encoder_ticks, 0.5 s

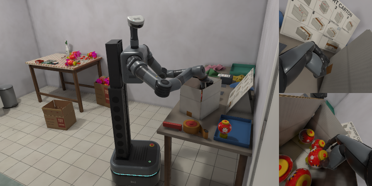R joints 50 56 -55 113 56 -57 13, 596 -86 170, 14 -9 -99, 63 78 1, 22, tips 16 18 123, 26 69 125, 6 44 64, -14 43 56. L joints 29 17 -4 75 70 -67 25, 662 102 95, -21 -88 -43, -97 12 23, 0, tips 23 -44 81, 24 -47 124, 6 -44 75, -13 -41 67. Torso joints 634. Base. Camera 325 -1570 820, -15 90 -40, 99 14 -5
2618,2689,1427,3339,2680,1396,2195,22,16,18,123,26,69,125,6,44,64,-14,43,56,2379,2242,2006,2900,2843,1291,2336,0,23,-44,81,24,-47,124,6,-44,75,-13,-41,67,634,0,0,2048

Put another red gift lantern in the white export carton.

2577,2665,1398,3298,2632,1448,2178,7,22,47,116,24,42,115,6,44,64,-13,42,56,2379,2242,2006,2899,2843,1291,2336,0,24,-44,80,24,-46,124,6,-43,75,-13,-40,67,634,0,0,2048
